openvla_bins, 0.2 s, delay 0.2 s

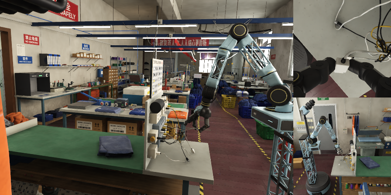R 377 226 1526, -20 94 29, -66 -34 67, 16, tips 0 -22 175, 30 95 176, 0 17 177, -30 107 171. Base. Camera 702, 3 -99 -15

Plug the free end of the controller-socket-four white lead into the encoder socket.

127 123 125 134 113 136 1 128 128 128 128 128 128 128 128 128 128 128 128 128 128 128
